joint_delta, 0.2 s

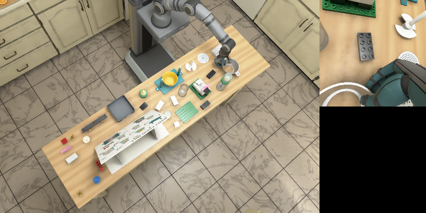R joints -13 47 -2 64 1 69 145, 595 120 50, 42 43 -80, -55 -57 -60, 15, tips 12 26 105, 17 53 105, 3 53 105. Torso joints 526. Base. Camera 922 -774 1500, -22 24 -95, 59 80 7

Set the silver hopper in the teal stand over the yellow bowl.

R496526500484501489504490t500506500i500495500m500494500
